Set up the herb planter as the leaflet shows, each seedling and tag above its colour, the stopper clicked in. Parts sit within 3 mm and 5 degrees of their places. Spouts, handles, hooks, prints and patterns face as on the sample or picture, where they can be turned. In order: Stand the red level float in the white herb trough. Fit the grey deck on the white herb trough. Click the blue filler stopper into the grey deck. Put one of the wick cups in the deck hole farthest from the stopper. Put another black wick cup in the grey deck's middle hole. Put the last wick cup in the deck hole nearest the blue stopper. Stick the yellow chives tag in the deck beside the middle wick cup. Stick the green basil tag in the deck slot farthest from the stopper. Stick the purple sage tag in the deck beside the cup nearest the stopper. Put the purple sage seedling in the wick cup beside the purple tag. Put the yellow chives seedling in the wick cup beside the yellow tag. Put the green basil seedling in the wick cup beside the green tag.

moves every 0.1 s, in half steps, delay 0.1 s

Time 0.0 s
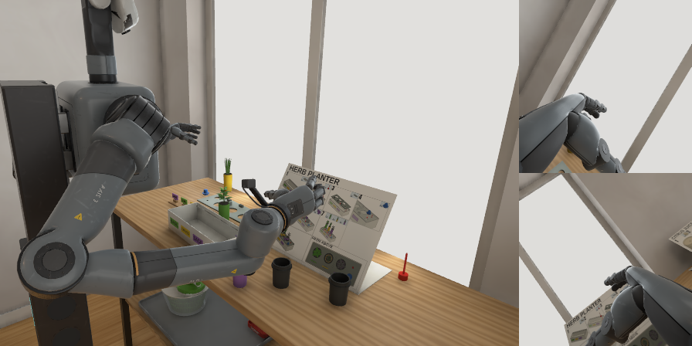C517 R523575458493513599597477509096t517487622i529606624m506607625r482607621e423577373 L441571599595528512505523403096t517513622i529394623m506393625r482393621e324582522

hold
Lm500502500
Lm500519499r501511502
Lm500544486r504542495
Li500501500m500555464r505563468
Lm500541458r504551450
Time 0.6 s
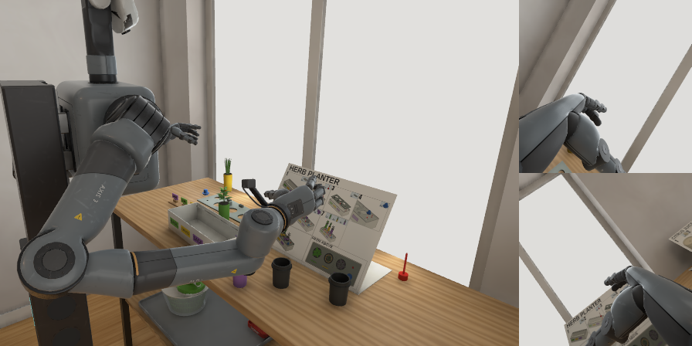C517 R523575458493513599597477509096t517487622i529606624m506607625r482607621e423577373 L441571599595528512505523403080t517513622i529395624m506438609r486438614e324582522

Lm500518469r501523457
hold
Lm500501494r500501493
Li500501501m500500496r500499495
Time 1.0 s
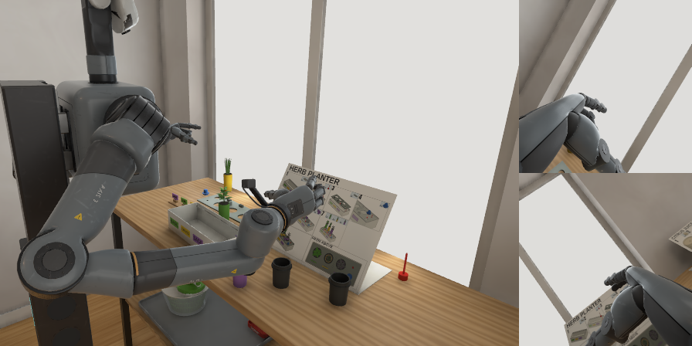C517 R523575458493513599597477509096t517487622i529606624m506607625r482607621e423577373 L441571599595528512505523403071t517513622i529395624m506456578r487461571e324582522

L494504508499498502500t500494502i499511502
L483510520493494505500t500489502i498516502
L471520538490486509500t500488501i499513500
L458526556487480513500t500488500i499509499
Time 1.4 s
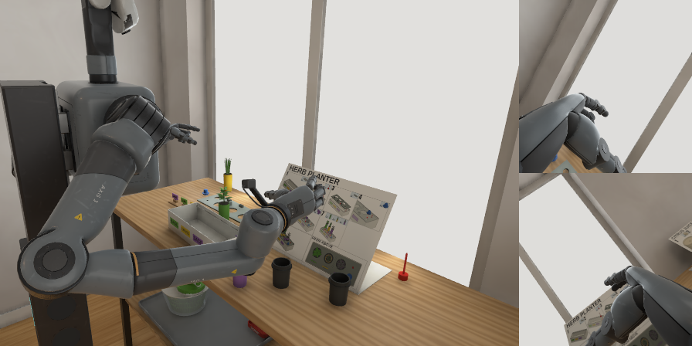C517 R523575458493513599597477509096t517487622i529606624m506607625r482607621e423577373 L438573604594532515509520402053t517503624i527410625m506456575r487459567e322580524

L449534564483478514500t500490500i499510500e477466533
L445538566482476516500t500488500i499511500e475460536
L442540564482474516500t500488500i500505500
L441542558480474517500t500496500
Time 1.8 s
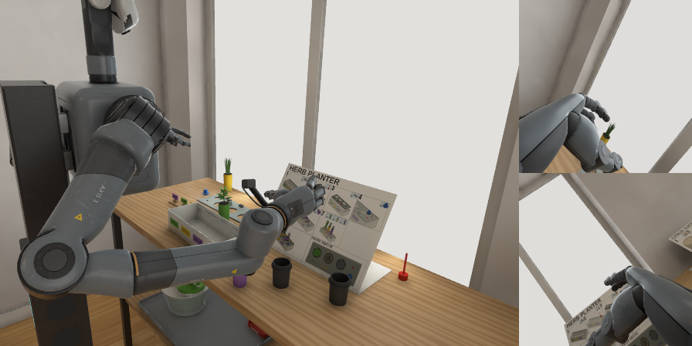C517 R523575458493513599597477509096t517487622i529606624m506607625r482607621e423577373 L426582618586544525524509403034t517489624i526421625m506456575r487459567e318573531

L438548550480476517500t500490499i499513498m500500498r500500498e486470523
L437548544482476516500t500502500i500502500m500500499r500501500e487472518
L436550536482476516500t500499500
L440548525482476516500t500501500m500500501r500500501
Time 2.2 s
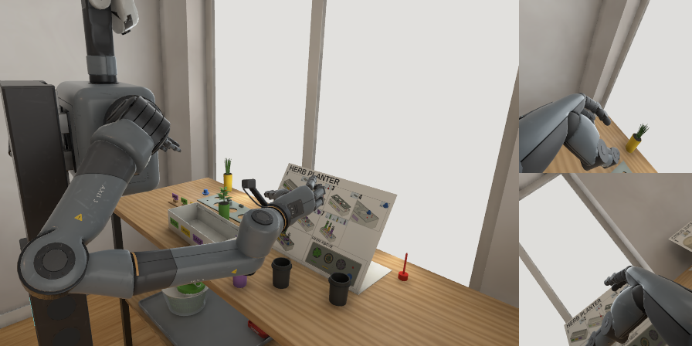C517 R523575458493513599597477509096t517487622i529606624m506607625r482607621e423577373 L412593628575558532540499409029t517486624i526425625m506456574r487460567e315567534

L448540516486480514500
L462528508491486511500
L479516503495492506500
L492508501
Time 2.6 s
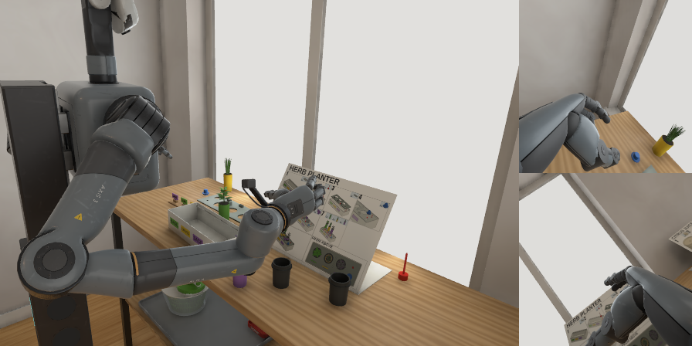C517 R523575458493513599597477509096t517487622i529606624m506607625r482607621e423577373 L403600630566566535550495414029t517485623i526423625m506456575r487460567e314566534

L497502500499498502500
hold
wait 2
Rm500498500
Rm500481499r501490501
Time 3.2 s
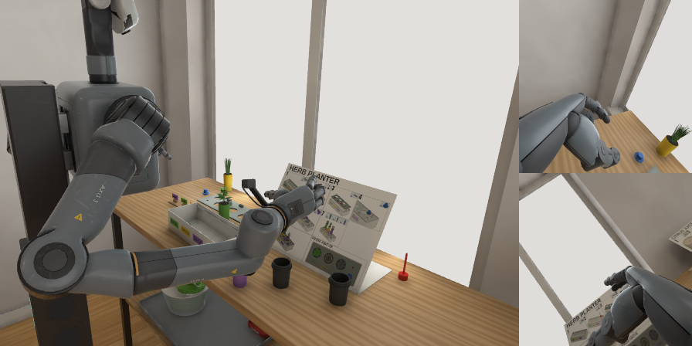C517 R523575458493513599597477509096t517487622i529606624m506607625r482607621e423577373 L403600630565567535551495414029t517485623i526423625m506456575r487460567e315566535

Rm500456486r504458495
Ri500499500m500445464r505437468
Rm500459458r503449449
Rm500482469r501478455
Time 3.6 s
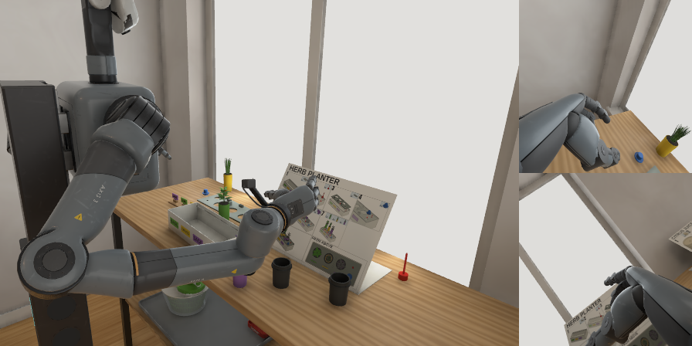C517 R523575458493513599597477509073t517487622i529605624m506548592r487543591e423577373 L403600630566567535551495414029t517485623i526423625m506456575r487460567e315566535

Rr500497477
Rm500499494r500500492
Ri500499501m500500496
R511502496497500500500t500506502i499489502
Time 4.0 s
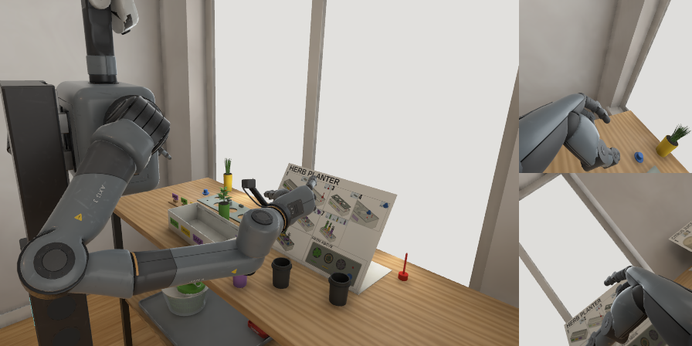C517 R523575458493513599597477509071t517487622i529605624m506544577r487540567e423577373 L403600630566567535551495414029t517485623i526423625m506456575r487460567e315566535

R530508489492500501500t500511502i498484502
R555514478485498503500t500512501i499487500
R578520469476498504500t500512500i499491499
R593522466472498503500t500510500i499490500
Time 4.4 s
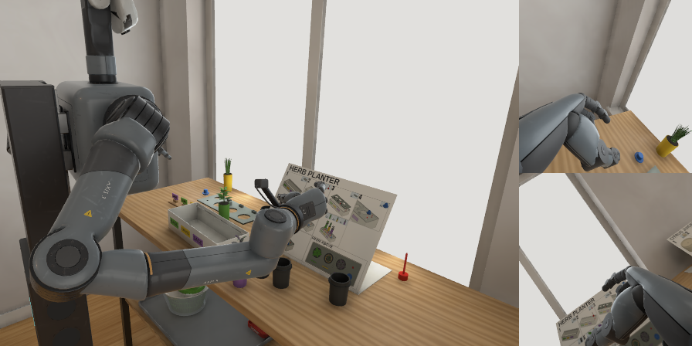C517 R533578454492524597597480513049t517501624i527588625m506544575r487540567e435573367 L403600630566567535551495414029t517485623i526423625m506456575r487460567e315566535

R599524463471498504500t500512500i499489500
R599524463471498504500t500512500i500495500
R599524463471498504500t500504500
R600522464471500504500t500510499i499487498m500500498r500500498e598434495 L500500500
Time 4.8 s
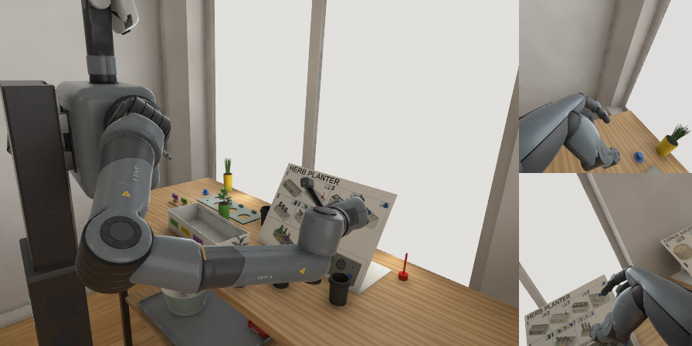C517 R554584446489543590597486519032t517513624i527579625m506544575r487540567e457562362 L403600630566567535551495414029t517485623i526423625m506456575r487460567e315566535

R600522464469500503500t500498500i500498500m500500499r500500499e596438507
R600524464469498503500t500501500
R600526464471498504500t500499500m500500501r500500501
R598524464471500504500
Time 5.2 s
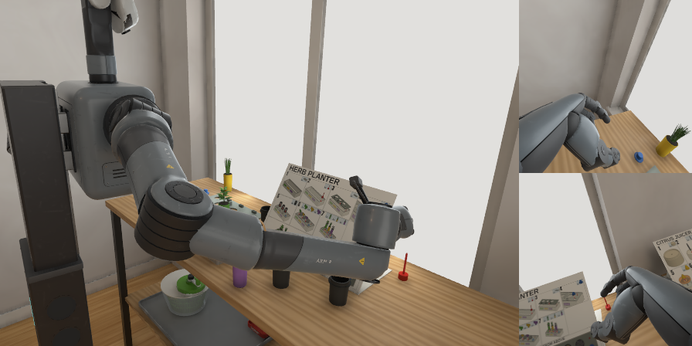C517 R576589438485561578597494523029t517515624i526577625m506544574r487540566e477550366 L403600630566567535551495414029t517485623i526423625m506456575r487460567e315566535

R595522464471500504500
R578516469475500502500
R558510478482500500500
R533508488487500500500
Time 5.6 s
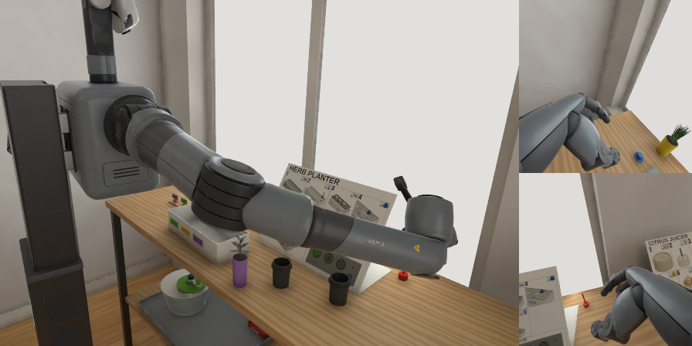C517 R593594431483573566597500525029t517515623i526577625m506544575r487540567e492547376 L403600630565567535551495414029t517485623i526423625m506456575r487460567e315566535

hold
hold
hold
hold
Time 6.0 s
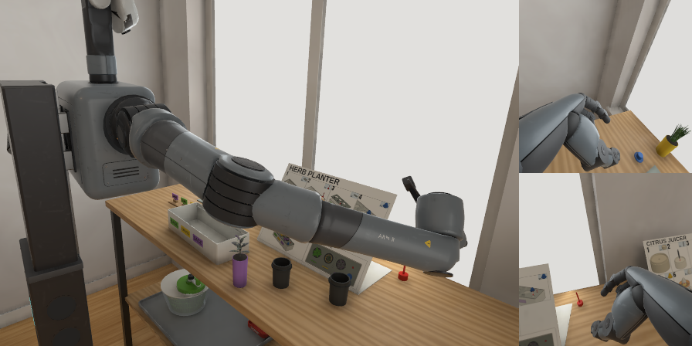C517 R594594430483575564597501525029t517515623i526577625m506544575r487540567e494547377 L403600630566567535551495414029t517485623i526423625m506456575r487460567e315566535

L496488502e493484505
L491472505
L485456508
L482450509
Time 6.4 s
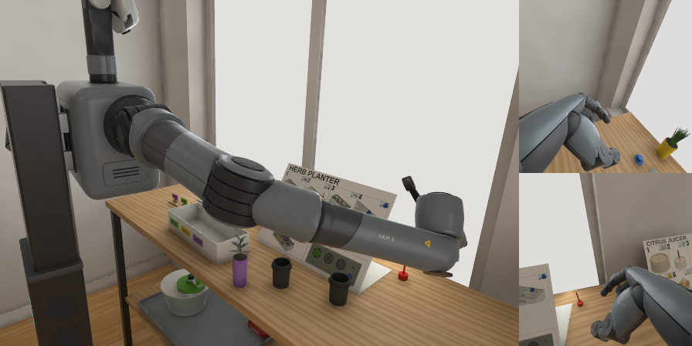C517 R594594430483575564597501525029t517515623i526577625m506544575r487540567e494547377 L401595631566567535551495414029t517485623i526423625m506456575r487460567e313562535

L484456507
L489468507
L495484503e500500497
L499494502e501506496
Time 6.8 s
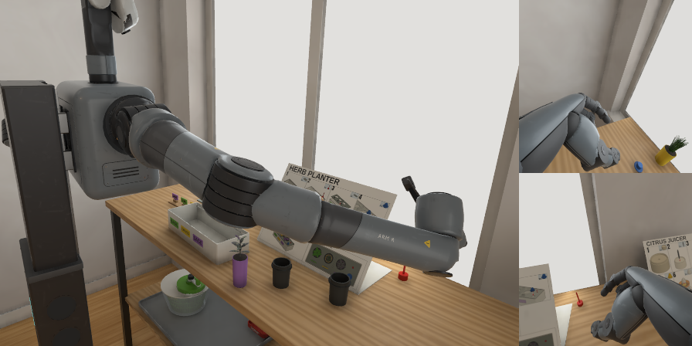C517 R594594430483575564597501525029t517515623i526577625m506544575r487540567e494547377 L399588633565567535551495414029t517485623i526423625m506456575r487460567e311559535

hold
hold
L500502500
R500506500e500512500 L500508500e500506500
R500518500e500522500 L500518500e500518500
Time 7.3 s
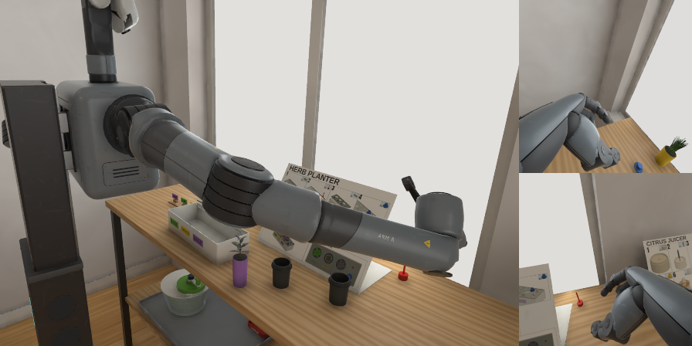C517 R594594430483575564597500525029t517515623i526577625m506544575r487540567e494547377 L399588633566567535551495414029t517485623i526423625m506456575r487460567e312560535

R500532500e500532500 L500530500e500530500
R500540500e500540500 L500540500e500540500
R500550500e500548500 L500550500e501548498
R500554500e500550500 L500554500e501550498
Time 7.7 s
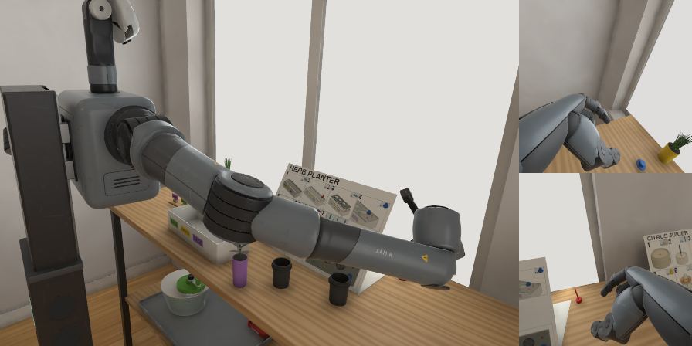C517 R594603430483575564597501525029t517515623i526577625m506544575r487540567e494556377 L399597633565567535551495414029t517485623i526423625m506456575r487460567e312568535

R500550500e500548500 L500550500e501548498
R500544500e500544500 L499544502e500544500
R500542500e500542500 L499542502e500542500
R500540500e500542500 L500542500e500542500
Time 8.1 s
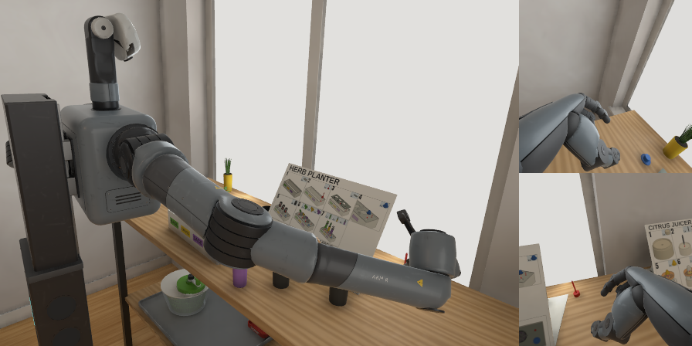C517 R594614430483575564597501525029t517515623i526577625m506544575r487540567e494566377 L399607633566567535551495414029t517485623i526423625m506456575r487460567e312578535

R500540500e500542500 L500542500e500542500
R500542500e500542500 L500540500e500542500
R500540500e500540500 L500538500e498540499
R500538500e498538499 L500538500e498538499
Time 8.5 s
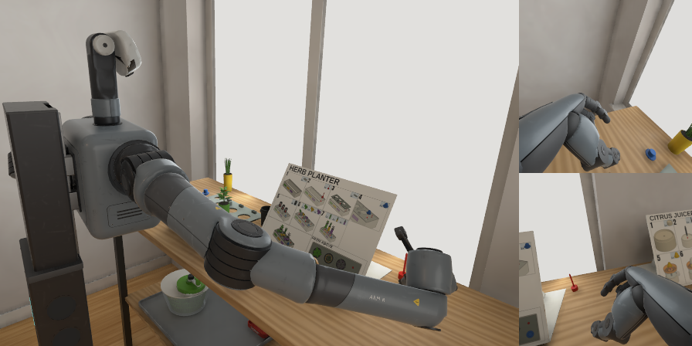C517 R594622430483575564597501525029t517515623i526577625m506544575r487540567e494575378 L399616633566567535551495414029t517485623i526423625m506456575r487460567e312587535

R500538500e498538499 L500538500e498538499
R500540500e500540500 L500540500e500540500
R500540500e500540500 L500540500e500540500
R500534500e498538499 L500536500e498538499
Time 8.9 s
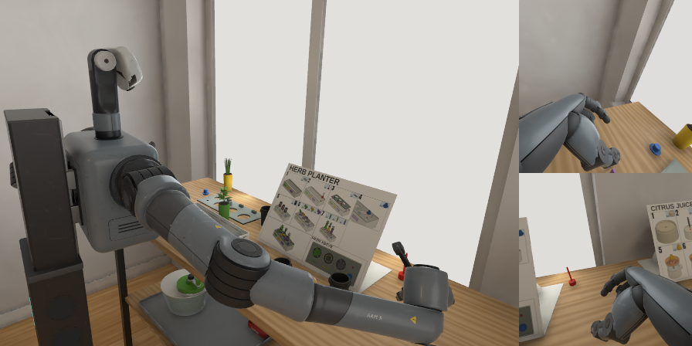C517 R594631430483575564597501525029t517515623i526577625m506544575r487540567e494583378 L399624633566567535551495414029t517485623i526423625m506456575r487460567e312595535

R500524500e498530496 L500524500e496530502
R498512499 L498512499e496514502
Le500504500
R500498500 L500498500
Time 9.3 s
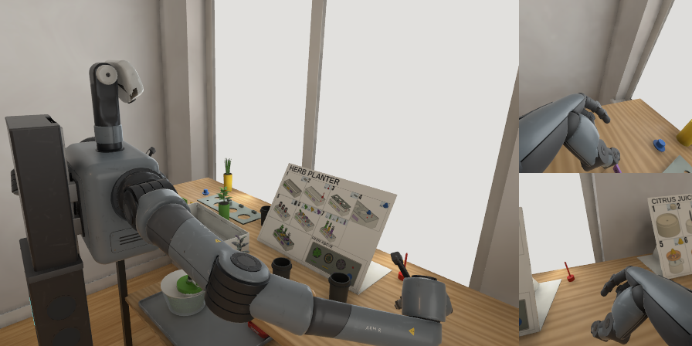C517 R594634430483575564597500525029t517515623i526577625m506544575r487540567e493587377 L398628633565567535551495414029t517485623i526423625m506456575r487460567e312599535

hold
hold
R499490517496500499500
R498476540488498498500
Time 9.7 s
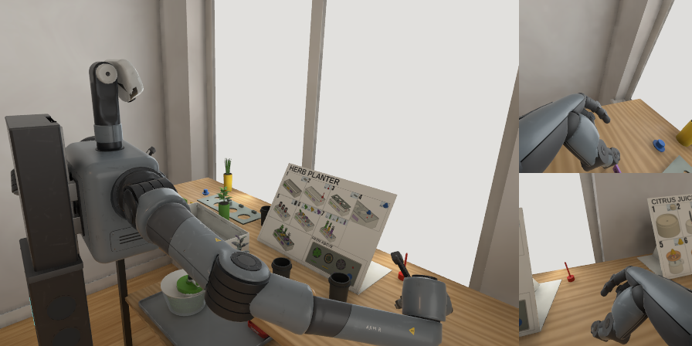C517 R594633431483575564597501525029t517515623i526577625m506544575r487540567e494586377 L399627633565567535551495414029t517485623i526423625m506456575r487460567e312599535

R495462566480496499500
R493454580476494498500
R496462567480494499500e523446519
R500476544487496500500e519452518
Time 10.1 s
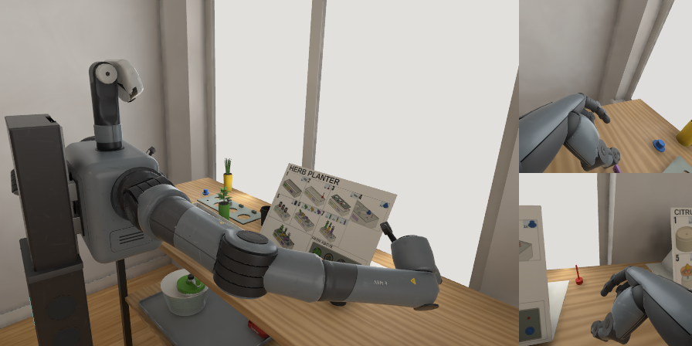C517 R593626446482584551596504528029t517515623i526577625m506544575r487540567e498575380 L398628633565567535551495414029t517485623i526423625m506456575r487460567e312599535

R504484529493498499500e514454517
R505484528494498498500e515450520
R504484527493498499500e513450522 L500502500
R503484528493500499500e516456524
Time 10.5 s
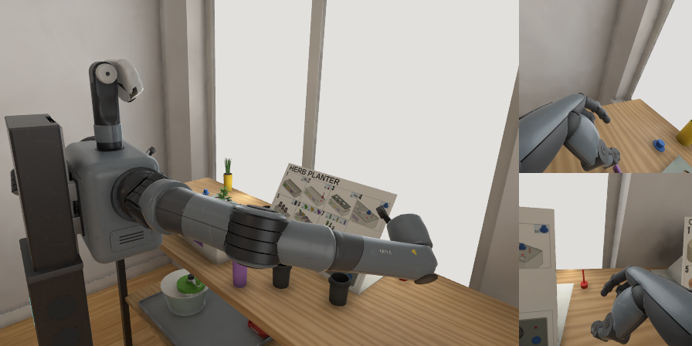C517 R594622452482587546595505530029t517515623i526577625m506544575r487540567e502565384 L398628633565567535551495414029t517485623i526423625m506456575r487460567e312599535

R504484527493500499500e514456524
R510484529493498499500e519456534
R519482534493498499500e522460542
R520482538492498501500e524466546
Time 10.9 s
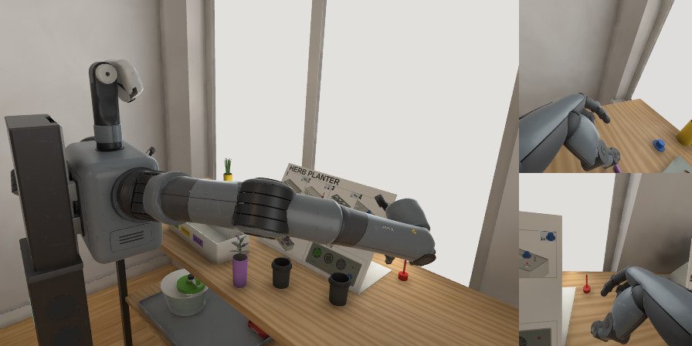C517 R596618458482589542595506530029t517515623i526577625m506544575r487540567e505556391 L399628633566567535551495414029t517485623i526423625m506456575r487460567e312599535

R521480541490498499500e526474547
R531480544493498499500e529482556
R556482552494498501500e543500583
R575490557494496501500e550530602
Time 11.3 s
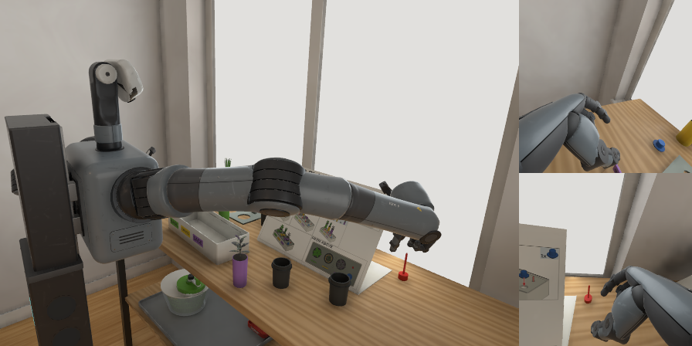C517 R604614467481591537595508531029t517515623i526577625m506544575r487540567e512553404 L398628633566567535551495414029t517485623i526423625m506456575r487460567e312599535

R573510550496496502500e547552607
R565530538e535568605
R548534527
R531538516
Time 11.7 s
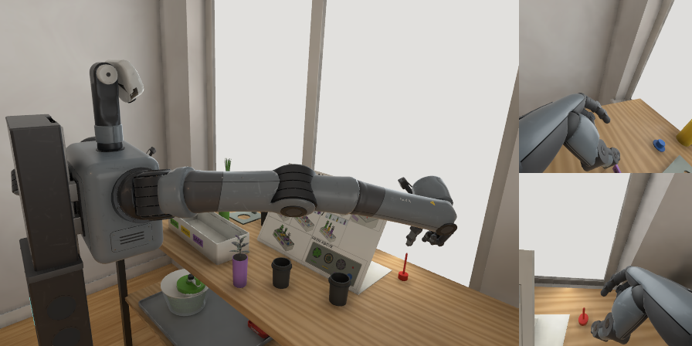C517 R617618477479591535594509533029t517515623i526577625m506544575r487540567e520566426 L399628633565567535551495414029t517485623i526423625m506456575r487460567e312599535

R515528510
R506512505500500500500
hold
hold
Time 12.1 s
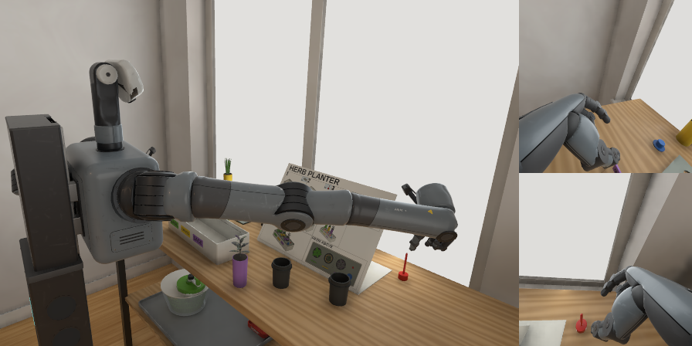C517 R619621478479591535594509533029t517515623i526577625m506544575r487540567e520576434 L399628633565567535551495414029t517485623i526423625m506456575r487460567e312599535

R496512505t500502500i500499500e502482486
R492524509502500501500t500506500i500495500
R487532515
R487536518i500495500
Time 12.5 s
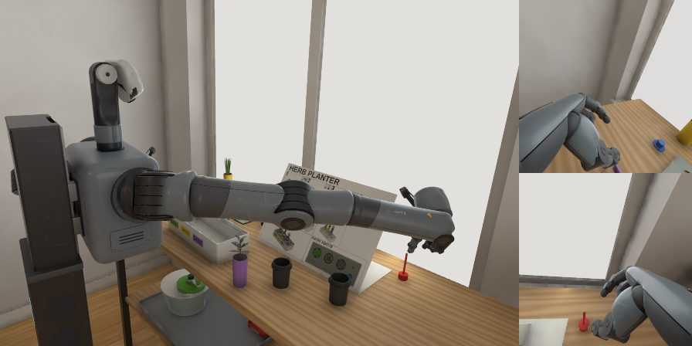C517 R618626480478591535594510533022t517520624i526574625m506544575r487540567e521573431 L399628633566567535551495414029t517485623i526423625m506456575r487460567e312599535

R486536523t500504500i500495500
R486538523i500495500
R489532519t500504500i500495500
R492524516t500504500i500495500
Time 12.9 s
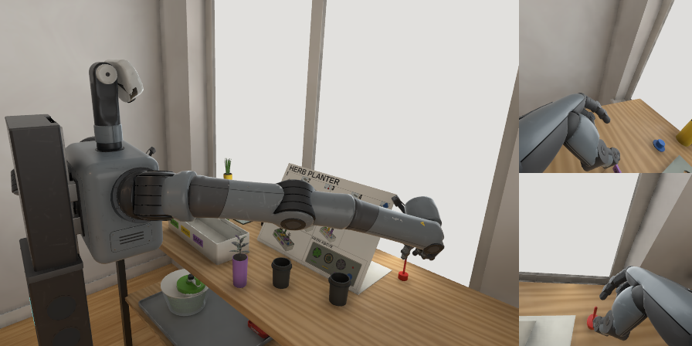C517 R615633484478591536594510533016t517524624i525568625m506544575r487540567e521573430 L399628633566567535551495414029t517485623i526423625m506456575r487460567e312599535

R495512509t500504500i500495500
Rt500504500i500495500
R500500500t500504500i500495500
Rt500504500i500495500
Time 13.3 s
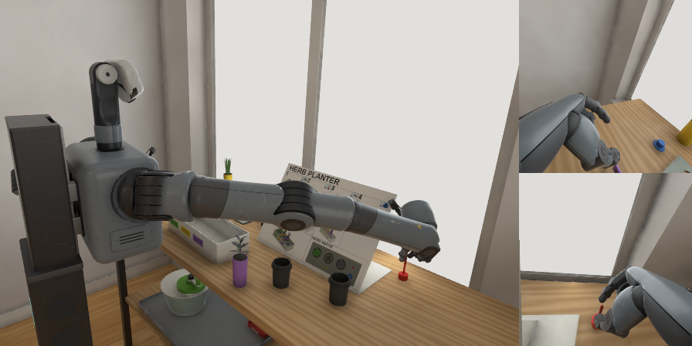C517 R615635486478591536594509533008t517528624i525562625m506544575r487540567e521574430 L398628633566567535551495414029t517485623i526423625m506456575r487460567e312599535

Rt500504500i500495500
Rt499504500i499494500
Rt499505500i499494500
Rt500505500i500494500
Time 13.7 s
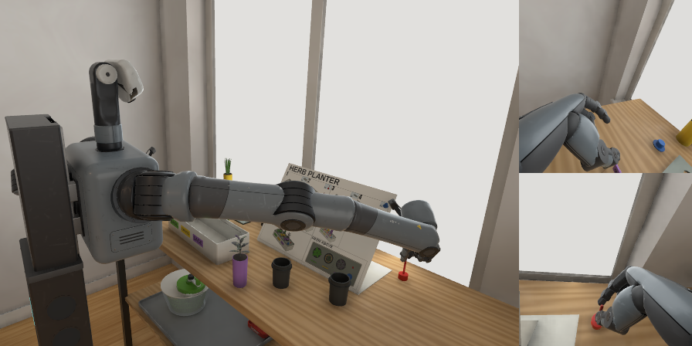C517 R615635486478591536594509533000t517533624i524555625m506544575r487540567e521574430 L399628633566567535551495414029t517485623i526423625m506456575r487460567e312599535

Rt500505500
Rt501501500i500497499
Rt501504499i500494498m500500498r500500498
Rt501504498m500500497r500500497
Rt501506498i500494498m500500497r500500497
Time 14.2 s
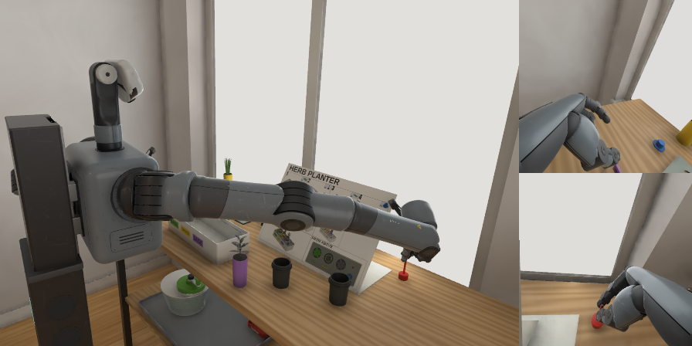C517 R615635486478591536594509533000t517535624i524552625m506544574r487540566e521574430 L399628633566567535551495414029t517485623i526423625m506456575r487460567e312599535

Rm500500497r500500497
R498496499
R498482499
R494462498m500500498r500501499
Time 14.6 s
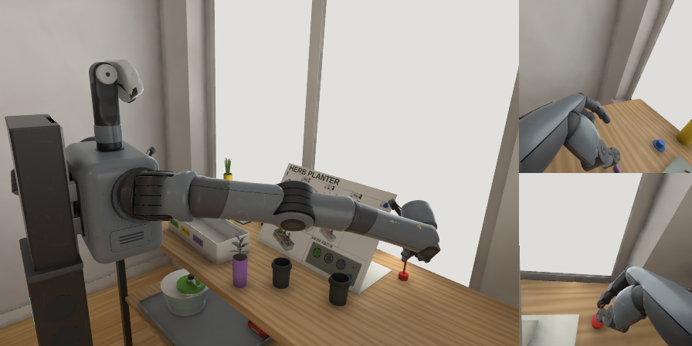C517 R614634486478591536594510533000t516535623i524552625m506544571r487540562e521572429 L399628633565567535551495414029t517485623i526423625m506456575r487460567e312599535

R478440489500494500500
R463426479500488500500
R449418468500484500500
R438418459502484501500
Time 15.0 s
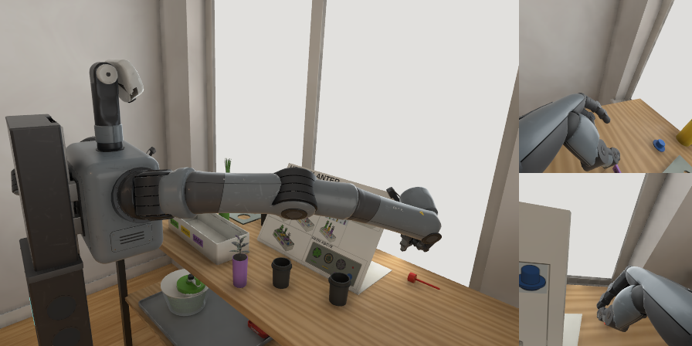C517 R609621483477591534592509538000t517538623i524549624m506544569r487541561e518558418 L399628633566567535551495414029t517485623i526423625m506456575r487460567e312599535

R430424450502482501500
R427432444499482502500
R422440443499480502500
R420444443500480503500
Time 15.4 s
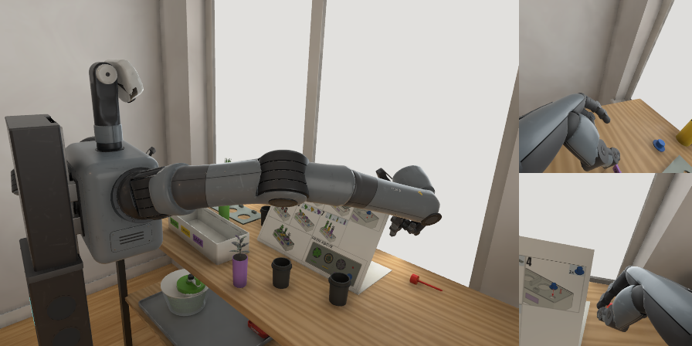C517 R594606472473591531587509549000t517538623i524549624m506544569r487541561e509548400 L399628633566567535551495414029t517485623i526423625m506456575r487460567e312599535

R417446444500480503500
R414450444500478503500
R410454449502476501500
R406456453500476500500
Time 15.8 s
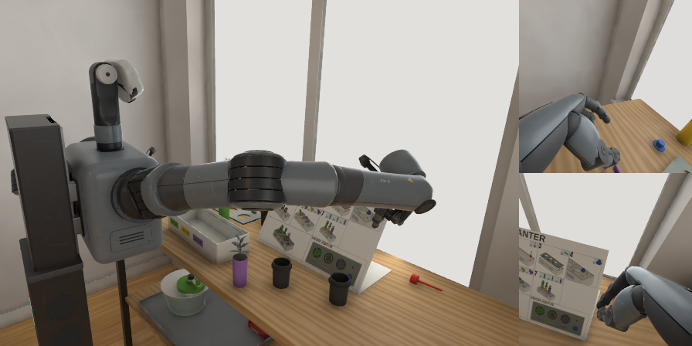C517 R576595460468591527578509562000t517538623i524549624m506544569r487541561e496547384 L399628633566567535551495414029t517485623i526423625m506456575r487460567e312599535

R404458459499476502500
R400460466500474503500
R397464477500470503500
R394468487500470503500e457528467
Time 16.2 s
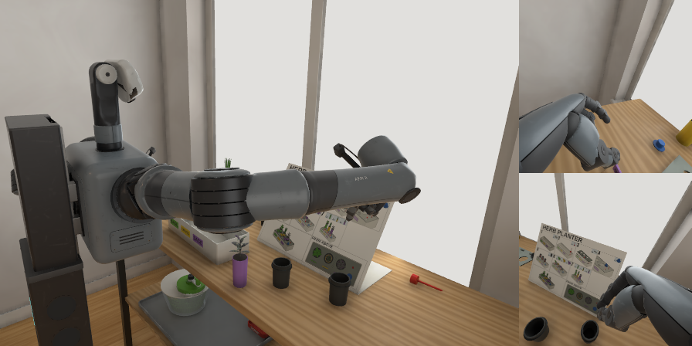C517 R555586452464591522566508575000t517538623i524549624m506544569r487541561e484551373 L398628633566567535551495414029t517485623i526423625m506456575r487460567e312599535

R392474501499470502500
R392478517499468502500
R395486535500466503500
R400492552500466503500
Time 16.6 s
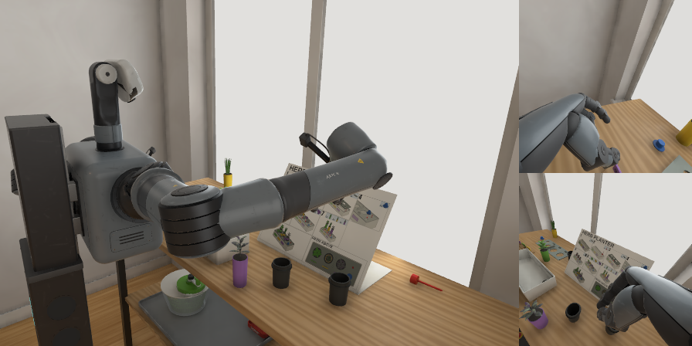C517 R532581454461591513548508587000t517538623i524549624m506544569r487541561e477556369 L398628633566567535551495414029t517485623i526423625m506456575r487460567e312599535

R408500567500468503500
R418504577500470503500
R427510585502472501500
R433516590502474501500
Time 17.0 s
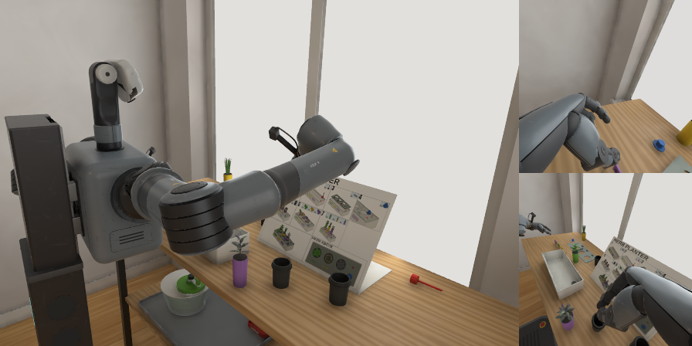C517 R513581468458591503526509596000t517538623i524549624m506544569r487541561e482552372 L398628633565567535551495414029t517485623i526423625m506456575r487460567e312599535

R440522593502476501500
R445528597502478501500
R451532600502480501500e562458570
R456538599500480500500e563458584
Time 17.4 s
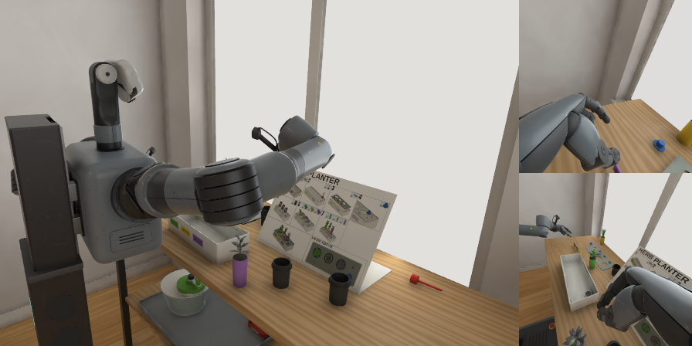C517 R500586488458590496509508599000t517538623i524549624m506544569r487541561e495544385 L398628633565567535551495414029t517485623i526423625m506456575r487460567e312599535

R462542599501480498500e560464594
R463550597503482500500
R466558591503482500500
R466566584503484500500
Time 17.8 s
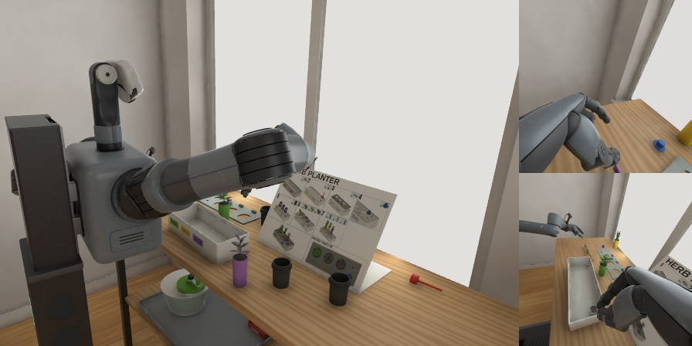C517 R492596509459591490494509599000t517538623i524549624m506544569r487541561e508538406 L398628633565567535551495414029t517485623i526423625m506456575r487460567e312599535

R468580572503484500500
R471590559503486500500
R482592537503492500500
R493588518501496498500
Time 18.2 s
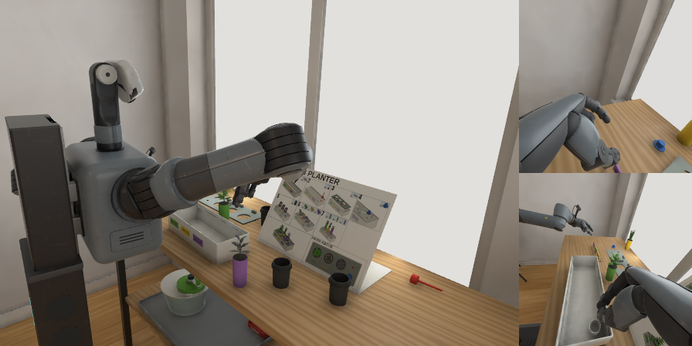C517 R485613523460590485482508598000t517538623i524549624m506544569r487541561e515543424 L398628633565567535551495414029t517485623i526423625m506456575r487460567e312599535

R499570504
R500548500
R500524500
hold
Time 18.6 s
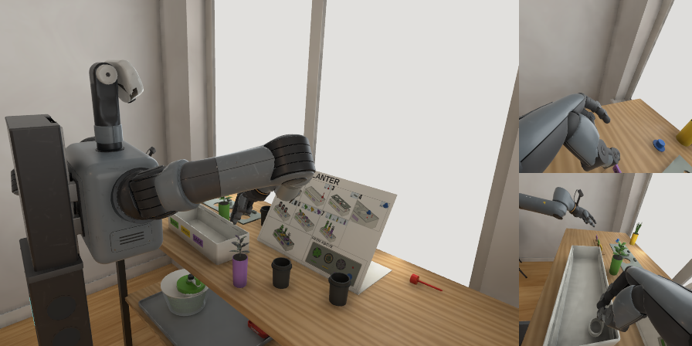C517 R484626524461591485481508598000t517538623i524549624m506544569r487541561e517548427 L399628633565567535551495414029t517485623i526423625m506456575r487460567e312599535

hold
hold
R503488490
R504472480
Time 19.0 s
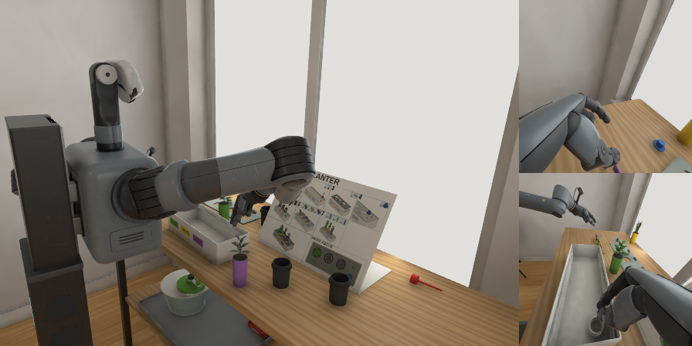C517 R485626523461591485481508598000t517538623i524549624m506544569r487541561e517548426 L399628633565567535551495414029t517485623i526423625m506456575r487460567e312599535

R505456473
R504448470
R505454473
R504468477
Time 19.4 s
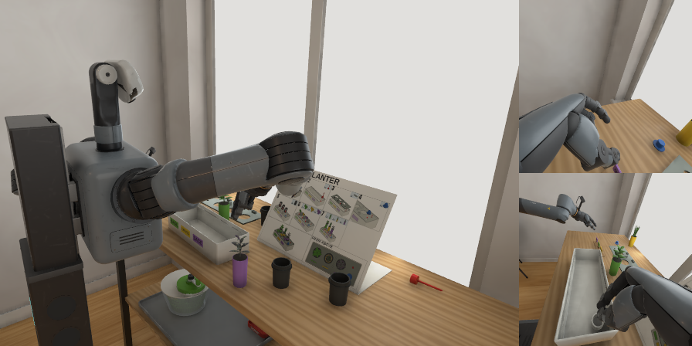C517 R485616517461591486481507598000t517538623i524549624m506544569r487541561e514544418 L398628633566567535551495414029t517485623i526423625m506456575r487460567e312599535

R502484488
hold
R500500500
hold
